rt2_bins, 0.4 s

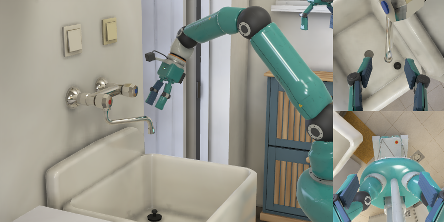R 366 15 1242, 0 0 -100, 0 -100 0, 96. L 439 551 1028, -8 51 -86, 99 17 0, 56. Camera -1189 1055 1456, 92 -30 -26, -32 -95 -1

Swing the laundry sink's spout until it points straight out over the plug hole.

0 128 128 128 128 128 128 0 126 140 106 128 128 128 106
